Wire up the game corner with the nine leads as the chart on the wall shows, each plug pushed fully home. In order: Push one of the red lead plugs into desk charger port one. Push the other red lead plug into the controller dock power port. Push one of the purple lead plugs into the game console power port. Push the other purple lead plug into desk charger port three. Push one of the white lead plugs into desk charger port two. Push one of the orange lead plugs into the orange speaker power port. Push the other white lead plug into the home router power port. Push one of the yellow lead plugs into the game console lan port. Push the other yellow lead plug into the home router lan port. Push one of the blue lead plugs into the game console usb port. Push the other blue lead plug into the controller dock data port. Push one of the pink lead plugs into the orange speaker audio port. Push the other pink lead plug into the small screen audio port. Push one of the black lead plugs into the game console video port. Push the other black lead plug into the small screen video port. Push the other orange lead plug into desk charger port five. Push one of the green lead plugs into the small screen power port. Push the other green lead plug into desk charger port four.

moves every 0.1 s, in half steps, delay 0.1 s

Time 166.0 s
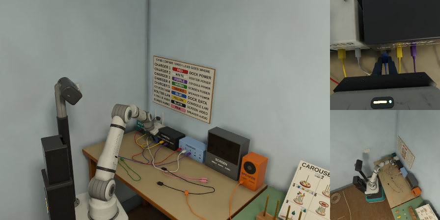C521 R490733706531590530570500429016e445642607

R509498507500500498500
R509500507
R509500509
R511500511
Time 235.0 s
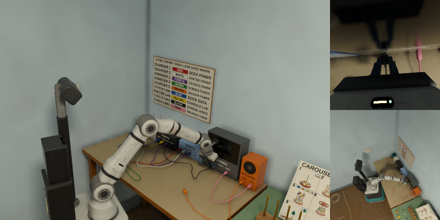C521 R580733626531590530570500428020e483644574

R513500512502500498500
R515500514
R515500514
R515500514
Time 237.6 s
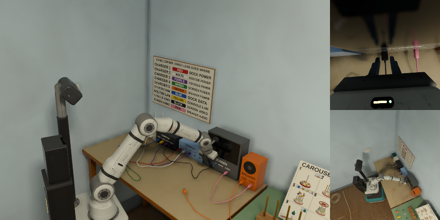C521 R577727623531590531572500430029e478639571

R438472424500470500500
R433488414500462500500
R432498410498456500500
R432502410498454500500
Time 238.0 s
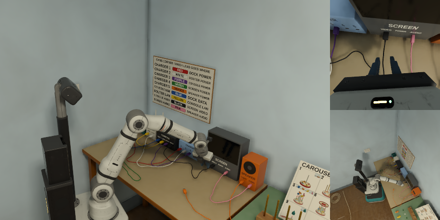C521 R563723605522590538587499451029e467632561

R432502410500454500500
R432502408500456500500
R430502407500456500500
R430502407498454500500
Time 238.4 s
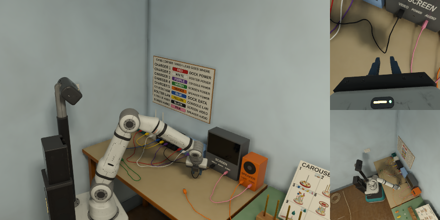C521 R549723586509589544598499482029e460628553

R434512410498456502500
R439528417498460502500
R455542438500470502500
R476550467500484500500
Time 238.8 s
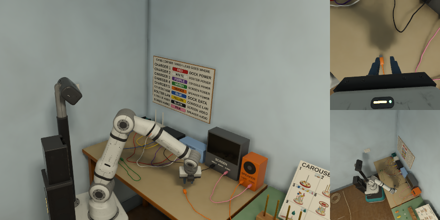C521 R537728569497589545600499510029e458628548

R493544489498494500500
R498524498
R500506500
hold
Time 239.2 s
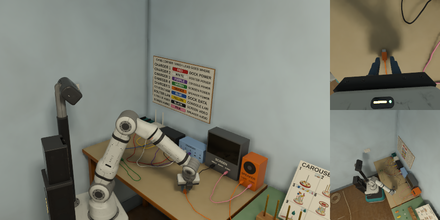C521 R536734568496590544599499512029e460629548

hold
R500510502500500502500
R498520504500498502500
R498526504
R499526506
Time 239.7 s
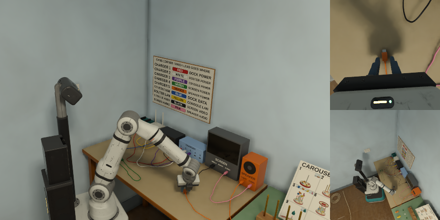C521 R535737568495590544599500513029e463629548

R500520504
R500514502
hold
hold
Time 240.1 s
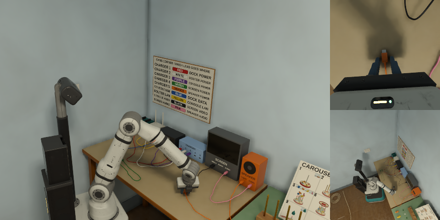C521 R535740569495590544599500513029e464630548

R500504500500500500479
hold
hold
hold
hold
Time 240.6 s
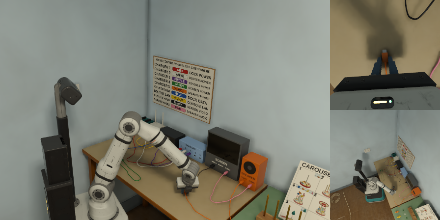C521 R535740569495590544599500513016e464630548

hold
hold
hold
R503474508500504500500
R506442517500508500500
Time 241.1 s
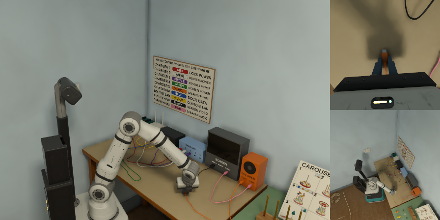C521 R535740569494590544599500513016e463630548

R505414523500510500500
R505404527500510500500
R508402535500514500500
R511408548500520500500
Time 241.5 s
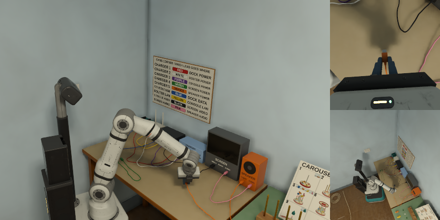C521 R537722574498590544600500505016e453626550

R516430568502530500500
R520456587502536500500
R521484597502540500500
R523506599502542500500
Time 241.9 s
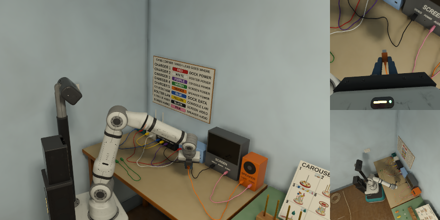C521 R540709590508590543598500483016e448625554

R523516599502542500500
R523520599500542500500
R521522599500542500500
R521524599502542500500
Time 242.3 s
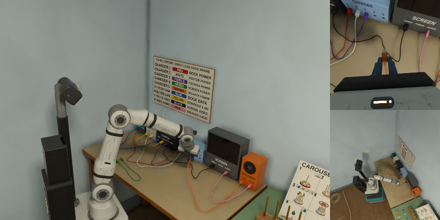C521 R545712611520590538588500453016e451626560

R522530593502538500500
R522536585500532500500
R522544571500524498500
R520552557502516498500
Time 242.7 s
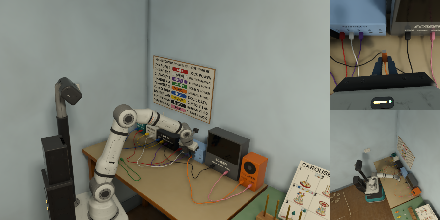C521 R549719630529590532573500432016e458629569

R519560542
R518560534500502500500
R519544528
R519526524
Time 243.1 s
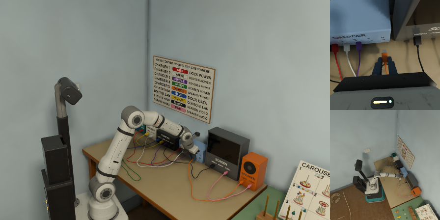C521 R553731639531590531570500428016e466634576

R514512516
R507504509
hold
R500500500
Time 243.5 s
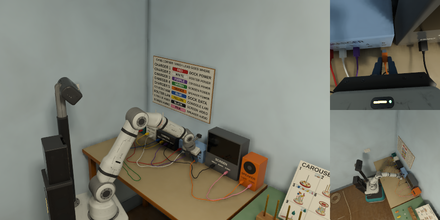C521 R556733642531590531570500429016e468636578

hold
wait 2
R502498500
R506496503
R507496505
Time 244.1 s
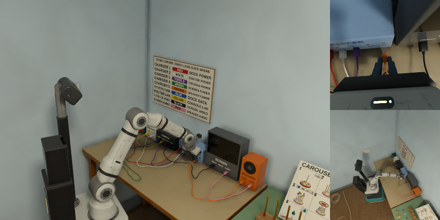C521 R556733642531590531570500429016e469636578

R509498505
R509498507
R507500507
R507500509
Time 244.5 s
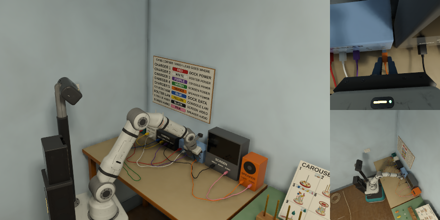C521 R558733644531590531570500429016e470637579

R507500509
R507500507
R509500509
R511500509
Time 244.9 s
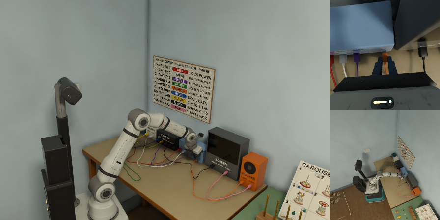C521 R559733645531590530570500429016e471638580

R515500512
R515500514
R516500516
R515498512
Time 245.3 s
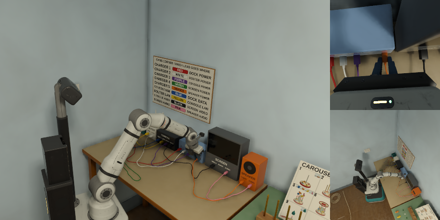C521 R560733646530591530570500428016e472639581

hold
hold
R509500507
R506500505
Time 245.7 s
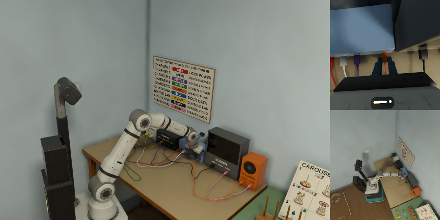C521 R560733646530591529570500429016e472639581

R502500500
R498498496
hold
R498498496
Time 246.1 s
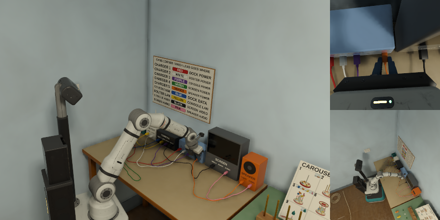C521 R560733646531590531570500429016e472639581

hold
hold
R500498500
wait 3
R500500500500500500510
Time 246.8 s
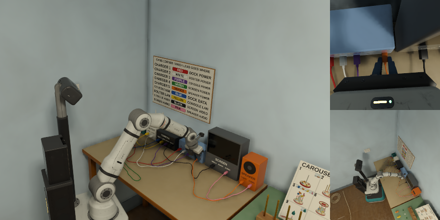C521 R560733646531590530570500429016e472639581

R500498500500500500509
hold
R498500498
R493492493
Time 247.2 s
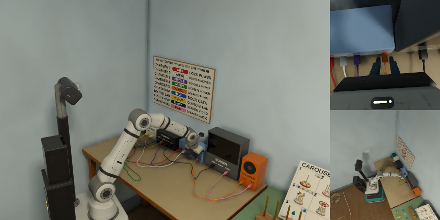C521 R560733646531590530570500429025e472639581

R482466484
R462446478500494500500
R434448482500484500500
R408468491500474500500
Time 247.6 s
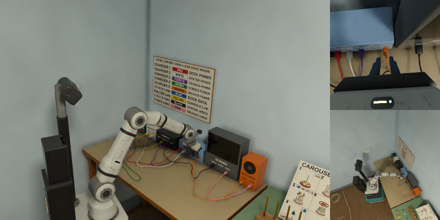C521 R552724642530590532574500432025e463633576

R393484502500468500500
R387496505500464500500
R384500507500462500500
R384502507500460502500
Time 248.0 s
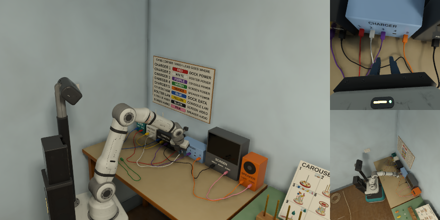C521 R529722643522590539588499453025e450627569

R382500509500460502500
R382502509500460502500
R382500507500462500500
R384500507500462500500
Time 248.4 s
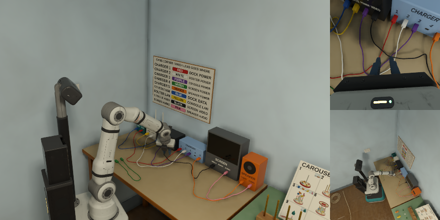C521 R504722644510590543598499479025e439624563

R384500507500460502500
R385500505500460502500
R385500505500460500500
R382500507500462500500
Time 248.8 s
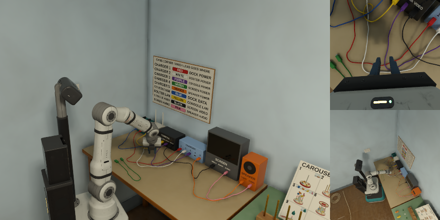C521 R480722645498590544600499507025e430623556

R382500507500462502500
R383500505500460502500
R385500505500460502500
R389506505500462502500
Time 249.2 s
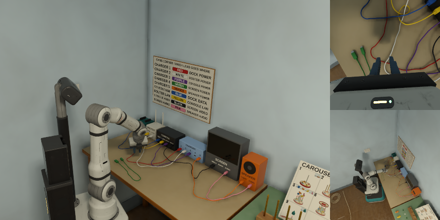C521 R455722646485590541594499535025e425622551

R395524504500464502500
R415538502500472500500
R453548503500484500500
R484542500
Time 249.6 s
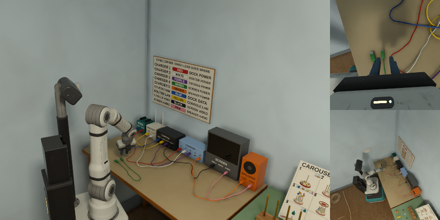C521 R438729647478590538585499552025e426622552

R496526502500498502500
R498510502
R500502500
hold
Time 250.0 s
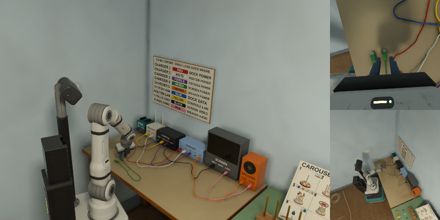C521 R437733647477590537585499553025e427622555

hold
hold
R495512506
R493524511498502500500
R492530513
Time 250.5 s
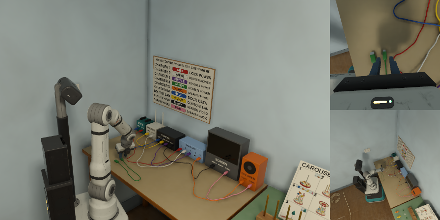C521 R437735647477590537585500553025e428623558

R495528509
R498520504
R498512502
hold
